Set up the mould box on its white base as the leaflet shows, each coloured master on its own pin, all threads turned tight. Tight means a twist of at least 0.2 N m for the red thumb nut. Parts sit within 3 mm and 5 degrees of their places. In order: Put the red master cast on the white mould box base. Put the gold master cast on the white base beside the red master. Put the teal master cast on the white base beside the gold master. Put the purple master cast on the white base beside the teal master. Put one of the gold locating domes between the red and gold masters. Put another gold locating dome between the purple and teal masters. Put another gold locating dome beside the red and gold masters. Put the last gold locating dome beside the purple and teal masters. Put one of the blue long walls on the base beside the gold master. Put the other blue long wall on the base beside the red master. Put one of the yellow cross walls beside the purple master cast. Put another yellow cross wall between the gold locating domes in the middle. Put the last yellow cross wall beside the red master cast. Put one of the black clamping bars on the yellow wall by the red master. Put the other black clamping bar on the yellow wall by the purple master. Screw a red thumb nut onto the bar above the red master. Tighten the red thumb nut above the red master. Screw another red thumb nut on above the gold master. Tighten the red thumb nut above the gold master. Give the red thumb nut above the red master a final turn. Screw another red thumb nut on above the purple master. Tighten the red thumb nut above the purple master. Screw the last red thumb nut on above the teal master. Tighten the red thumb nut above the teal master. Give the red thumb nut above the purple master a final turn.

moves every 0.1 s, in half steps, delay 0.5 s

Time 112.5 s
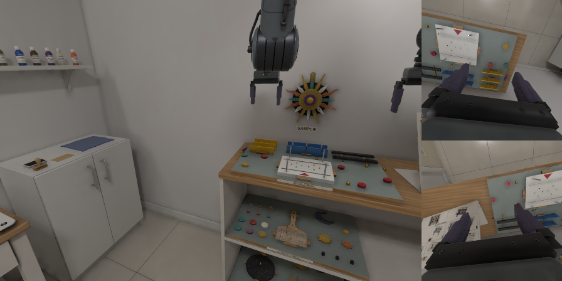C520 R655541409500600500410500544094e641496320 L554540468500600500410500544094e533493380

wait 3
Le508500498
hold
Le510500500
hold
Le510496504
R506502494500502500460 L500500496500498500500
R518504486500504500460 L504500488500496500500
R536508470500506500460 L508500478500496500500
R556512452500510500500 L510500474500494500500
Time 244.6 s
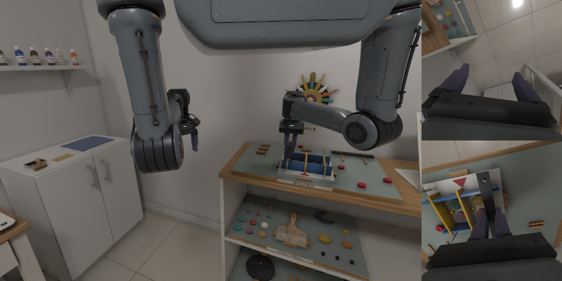C520 R581591460500600500410500544019e595541375 L468582444500600500417500445094e468541355

hold
hold
hold
R500500500
hold
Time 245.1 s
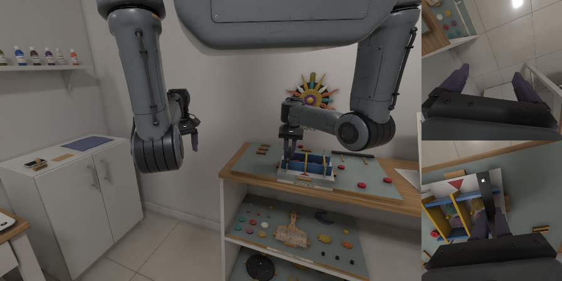C520 R581597460500600499410500544019e590542375 L468582444500600500417500445094e468541355

hold
hold
R500500500500500500510
R500500500500500500509
hold
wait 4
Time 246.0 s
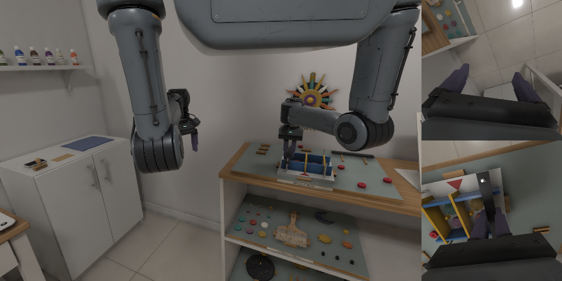C520 R581597460500600499410500544019e590542375 L468582444500600500417500445094e468541355

hold
Re491500489
hold
Re490502487
R500488500
R500474500
R522466505500488500500
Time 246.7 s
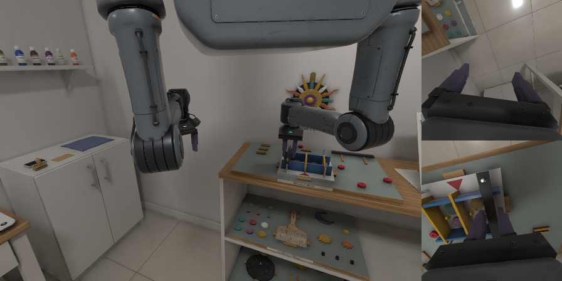C520 R581597460500600499410500544028e590542375 L468582444500600500417500445094e468541355

R551462514500474500508
R576472521500462500500
R591488526500454500500
R598498527500450500500
R601500527500448500500
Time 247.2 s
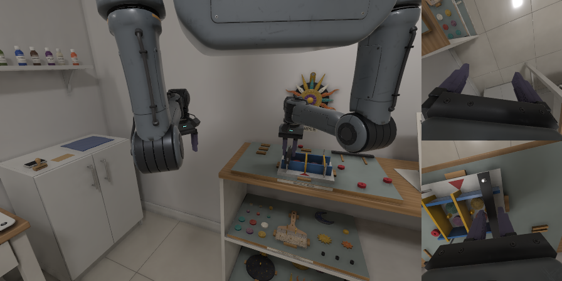C520 R581595460500600499410500544028e589542372 L468582444500600500417500445094e468541355

R601500527500450500500
R601498527500450500500
R600498525502448499500
R601500527502448499500
R601500527501450497500
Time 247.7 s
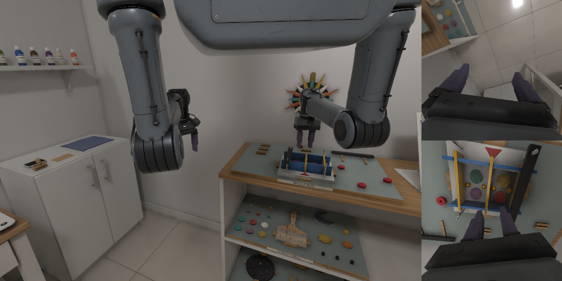C520 R602589466500600499400500508036e589542377 L468582444500600500417500445094e468541355

R601498527501450497500
R600498525500450500500
R601500527500450500500
R601500527502450499500
R598500527502450499500
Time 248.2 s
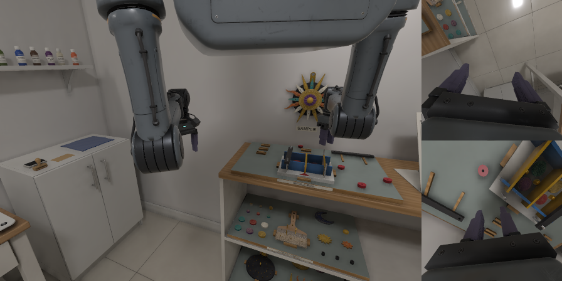C520 R631589473499600500409499459036e593539391 L468582444500600500417500445094e468541355

R576512521500462500500
R545530512500478500500
R518542503502490499500
R504544500502496499500
R500538500
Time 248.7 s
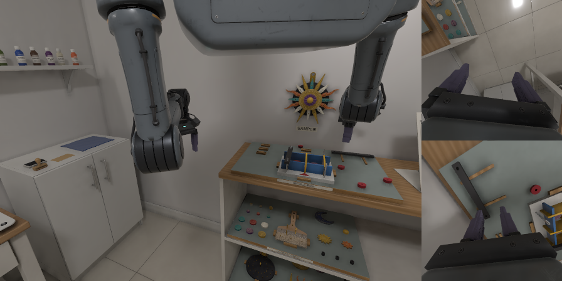C520 R659589480500600500439500421036e609531405 L468582444500600500417500445094e468541355

R501530502
R500518500
R499508498
hold
hold
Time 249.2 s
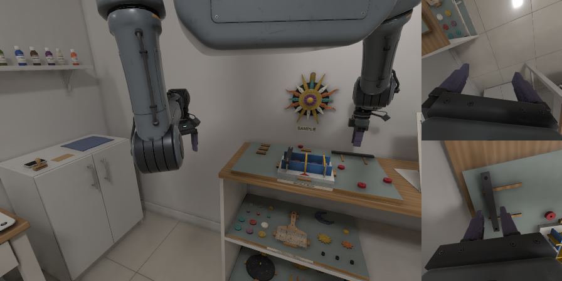C520 R671597483500600500457500410036e621523411 L468582444500600500417500445094e468541355

R498512501
R498524501500502500500
R501528502
R501526502
R502520499
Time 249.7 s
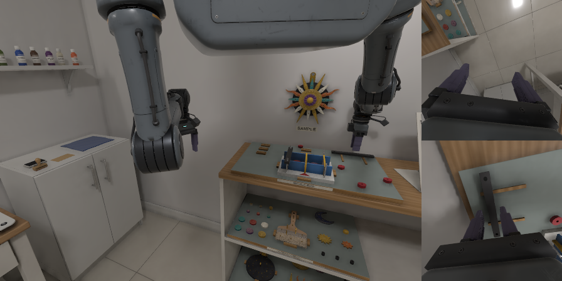C520 R671602483500600500457500410036e622522412 L468582444500600500417500445094e468541355

R500514500500500500464
R500508500
hold
hold
hold
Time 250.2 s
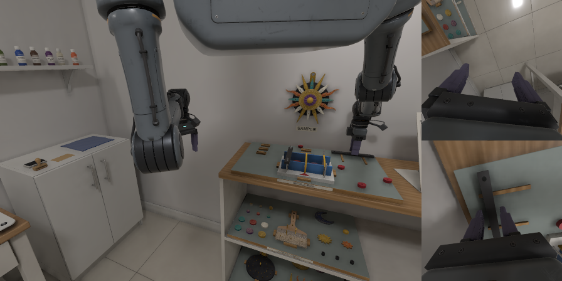C520 R671608483500600500456500410036e623519414 L468582444500600500417500445094e468541355

hold
R498498501
R496484500500506500500
R492464498500514500500
R481440488500532500500
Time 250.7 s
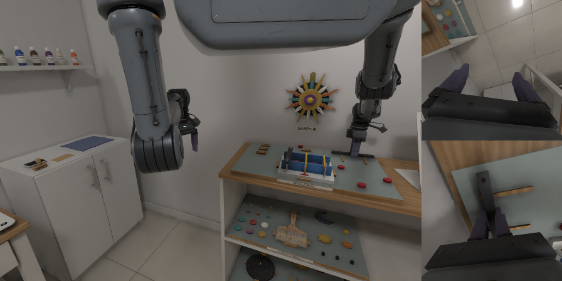C520 R671610483500600500456500410019e624518415 L468582444500600500417500445094e468541355

R468426478498552501500
R446436462498564501500
R426454449498568501500
R412478441498566501500
R410492440498562501500
R410498440498560501500
